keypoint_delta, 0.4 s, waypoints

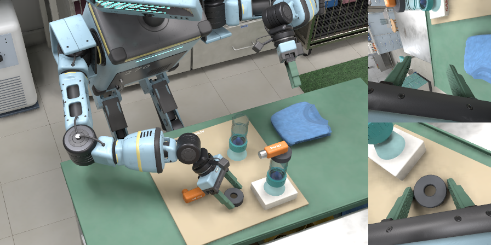R 155 1420 1050, 64 72 -26, -36 -1 -93, 66. L 339 1197 1299, 26 65 -72, 10 72 69, 68. Base. Camera 1446, 0 73 69, 100 -1 0

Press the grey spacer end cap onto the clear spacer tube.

R499494501494500484507501516 B500500500
